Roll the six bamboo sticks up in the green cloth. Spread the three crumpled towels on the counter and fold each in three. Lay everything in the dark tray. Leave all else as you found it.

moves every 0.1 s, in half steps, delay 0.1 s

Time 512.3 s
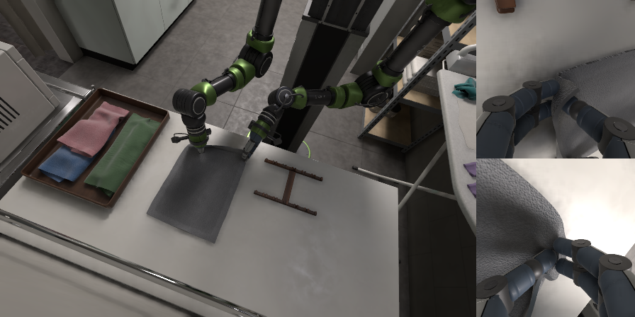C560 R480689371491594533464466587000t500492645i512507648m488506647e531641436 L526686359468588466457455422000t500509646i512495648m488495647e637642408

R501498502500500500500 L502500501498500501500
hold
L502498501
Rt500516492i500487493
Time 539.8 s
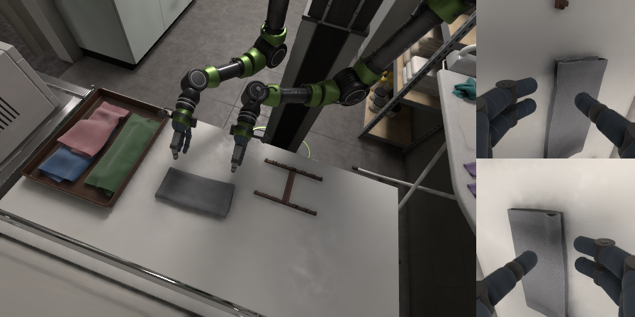C560 R467674353486583445522556580037t500472646i512527647m488527647e546641451 L515674342485583446479444420037t500528645i512474647m488474647e612636403

R501492496506490500500i500513500 L513490503502500499500
R501486489510482499500m500509500 L519482503
R500484484514474498500 L526476504504500499500
R499482480520466497500 L534470504504500499500
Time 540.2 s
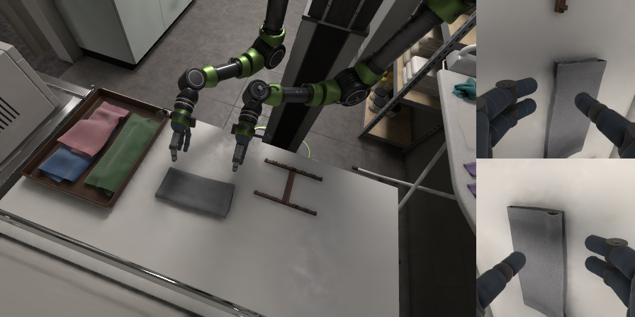C560 R467673351490585448516553583061t500460646i512538647m488538647e542642448 L517672343486583446479445420037t500528645i512474647m488474647e615637404

R500482477522462498500 L538468504504500499500
R500484477522460498500 L541466506504500499500
R500484477521460501500 L541468508506500498500
R500486477519460501500 L543468507
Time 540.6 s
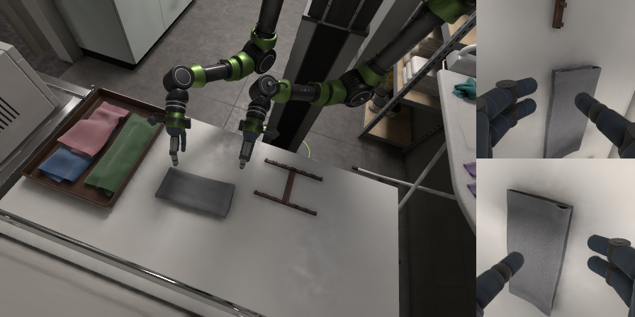C560 R466671347501591458496542591063t500459646i512539647m488539647e531641439 L524667344486585449478447418037t500528645i512474647m488474647e620639404

R502488477517460502500 L545472507506500498500
R504494474517458504500 L547474506
R504496474516458506500 L547476506506500498500
R504498474515458509500 L545478505
